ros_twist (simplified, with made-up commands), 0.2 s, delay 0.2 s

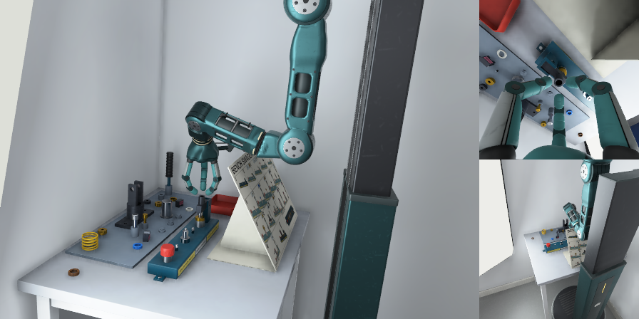R 335 -99 146, -3 -4 -100, -15 99 -4, 28, tips 0 -22 153, 19 11 152, -20 11 152. Base. Camera 43 1100 563, 15 -96 -25, -98 -17 8

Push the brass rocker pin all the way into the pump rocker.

twist: {linear: {x: 0.000, y: 0.000, z: 0.000}, angular: {x: 0.00, y: 0.00, z: 0.00}}
gripper: {position: 0.028}
thumb: {thumb_x: 0.000, thumb_y: 0.000, thumb_z: 0.000}
index: {index_x: 0.000, index_y: 0.000, index_z: 0.000}
middle: {middle_x: 0.000, middle_y: 0.000, middle_z: 0.000}
cmd_vel: {linear: {x: 0.000, y: 0.000}, angular: {z: 0.00}}
